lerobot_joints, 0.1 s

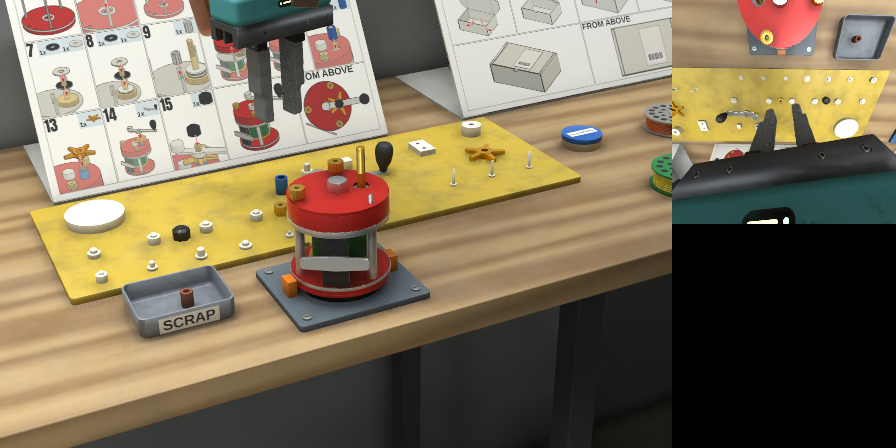R joints -22 10 92 0 79 27, 704 266 145, -1 0 -100, 9 100 0, 23. Base. Camera -62 898 515, 66 -60 -45, -69 -73 -3
{"j1.pos": -22.5, "j2.pos": 10.0, "j3.pos": 91.5, "j4.pos": 0.0, "j5.pos": 78.6, "j6.pos": 27.4, "grip.pos": 21, "forward.pos": 0.0, "left.pos": 0.0, "turn_left.pos": 0.0}

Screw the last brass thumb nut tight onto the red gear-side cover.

{"j1.pos": -21.0, "j2.pos": 11.8, "j3.pos": 92.7, "j4.pos": -0.2, "j5.pos": 75.7, "j6.pos": -11.3, "grip.pos": 21, "forward.pos": -0.1, "left.pos": 0.0, "turn_left.pos": 0.0}
